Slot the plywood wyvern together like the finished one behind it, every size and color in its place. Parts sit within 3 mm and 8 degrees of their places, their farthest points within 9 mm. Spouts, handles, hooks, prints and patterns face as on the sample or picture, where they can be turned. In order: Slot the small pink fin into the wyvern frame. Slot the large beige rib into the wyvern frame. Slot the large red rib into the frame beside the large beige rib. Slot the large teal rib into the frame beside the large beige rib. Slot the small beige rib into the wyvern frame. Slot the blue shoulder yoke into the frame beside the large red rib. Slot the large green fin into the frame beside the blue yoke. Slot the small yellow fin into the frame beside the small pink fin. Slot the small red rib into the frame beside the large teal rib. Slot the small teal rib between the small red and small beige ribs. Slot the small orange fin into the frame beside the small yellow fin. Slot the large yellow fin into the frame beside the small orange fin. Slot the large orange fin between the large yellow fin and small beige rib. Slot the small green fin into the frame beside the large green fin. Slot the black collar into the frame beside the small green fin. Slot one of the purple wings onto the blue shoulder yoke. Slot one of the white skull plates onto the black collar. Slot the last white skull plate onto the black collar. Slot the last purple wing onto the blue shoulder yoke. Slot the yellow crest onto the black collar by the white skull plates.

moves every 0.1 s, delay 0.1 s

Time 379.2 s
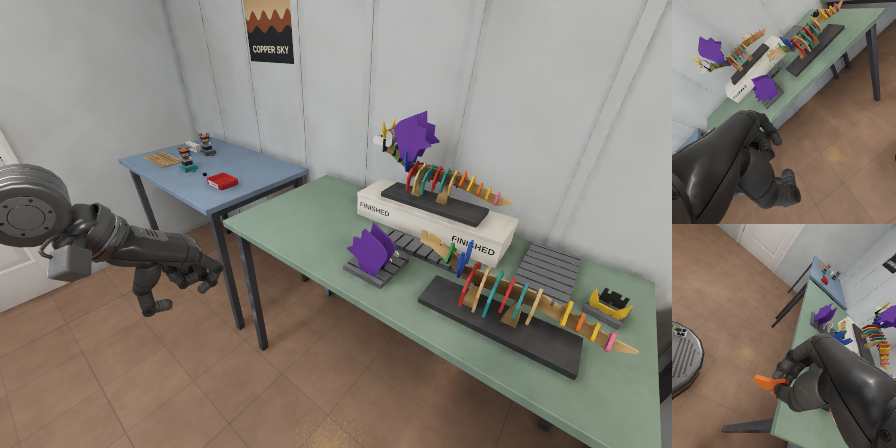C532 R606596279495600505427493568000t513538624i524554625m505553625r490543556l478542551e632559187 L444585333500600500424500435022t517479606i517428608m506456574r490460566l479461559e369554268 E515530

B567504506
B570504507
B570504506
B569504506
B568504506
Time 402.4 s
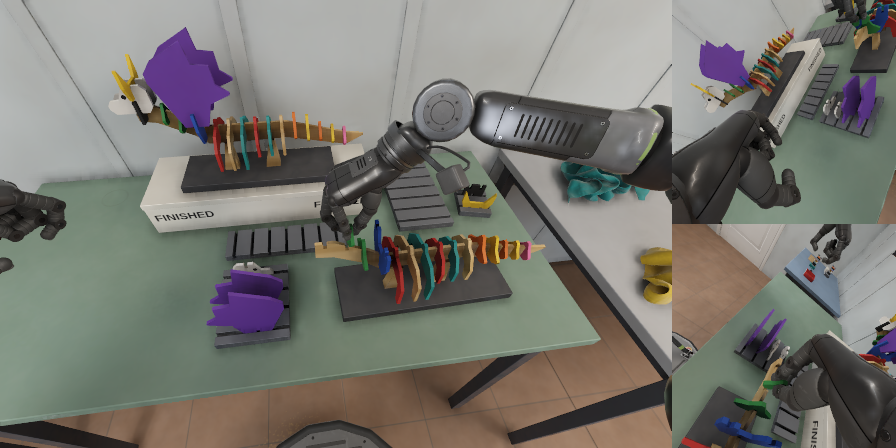C549 R505594331496600497401496490000t514537625i524550626m506554625r490543556l478541551e603548309 L407579305500600500456500410022t517479606i517428608m506456574r490460566l479461559e365547215 E492547

R498496498496509497500
R499505499497508497500
R500511500498506498500e498497501
R501509500
R501503500500501500500
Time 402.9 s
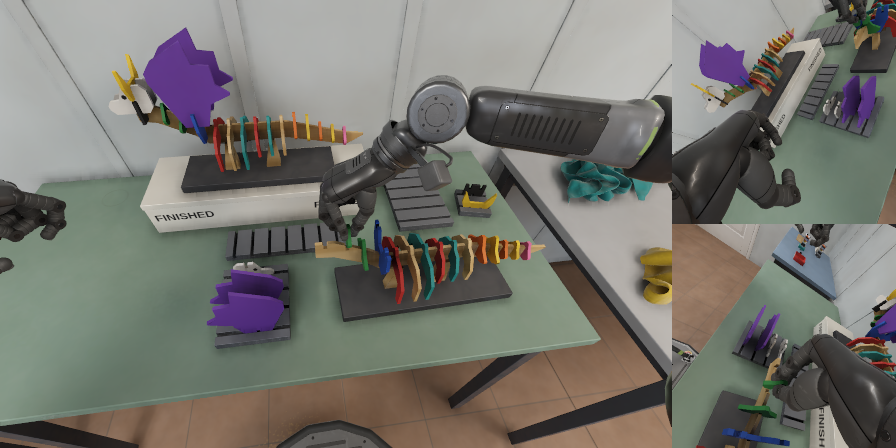C549 R505596330500600492400500502000t514537625i524550626m506554625r490543556l478541551e602546309 L407579305500600500456500410022t517479606i517428608m506456574r490460566l479461559e365547215 E492547

hold
hold
R501500500500501500500
R501502500500502499500t507526489i497493497m499489495
R501504499
R501505499
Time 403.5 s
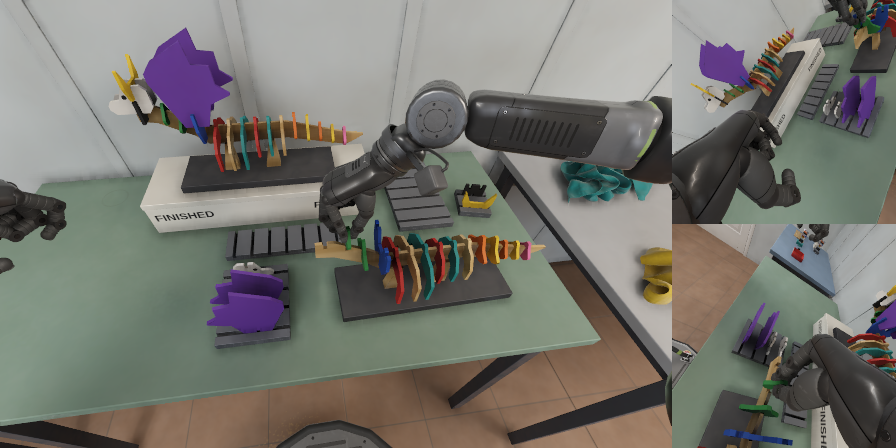C549 R505597330501600493400501504000t515537625i523551626m506554625r490543556l478541551e602546310 L407579305500600500456500410022t517479606i517428608m506456574r490460566l479461559e365547215 E492547

R501505500
R501505500
R501505500
R501505500
R502506500
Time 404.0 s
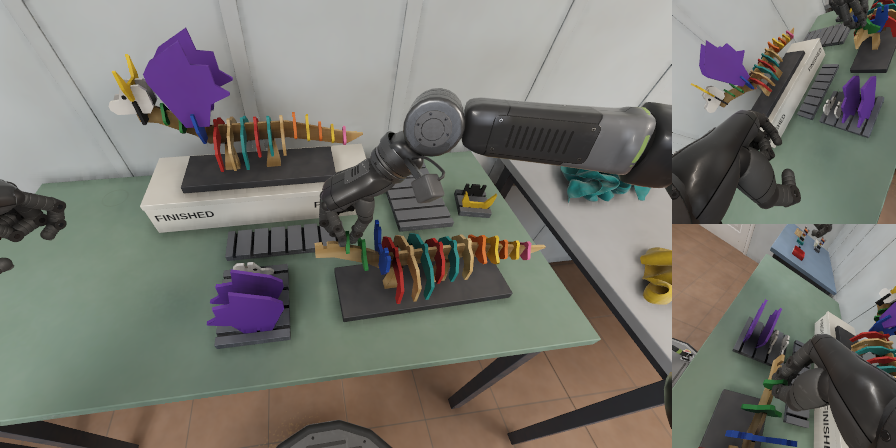C549 R505600330500600493400501504000t515537625i523551626m506553625r490543556l478541551e602547310 L407579305500600500456500410022t517479606i517428608m506456574r490460566l479461559e365547215 E492547

R502507500
R501507500
R501507500
R502506500
hold
